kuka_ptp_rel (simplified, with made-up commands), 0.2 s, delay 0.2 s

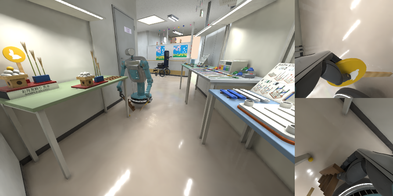R joints 24 23 -36 85 35 -68 108, 391 -121 303, -17 78 -60, 4 -61 -79, 7, tips 14 32 124, 20 53 125, 4 55 125. L joints 12 13 13 72 14 -89 79, 259 343 263, -30 -66 -68, 38 -74 55, 3, tips 17 -34 124, 25 -51 125, 4 -54 125. Torso joints 20. Base. Camera 1714 1337 1036, -77 -53 -37, -56 83 -1

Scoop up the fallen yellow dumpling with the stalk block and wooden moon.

R: PTP_REL {A1 1.31, A2 -0.25, A3 -0.61, A4 -1.30, A5 0.57, A6 -0.40, A7 -2.29}
R: GRIP(0.0)
L: PTP_REL {A1 0.62, A2 0.23, A3 1.93, A4 -3.11, A5 1.81, A6 0.55, A7 -0.03}
L: GRIP(0.0)
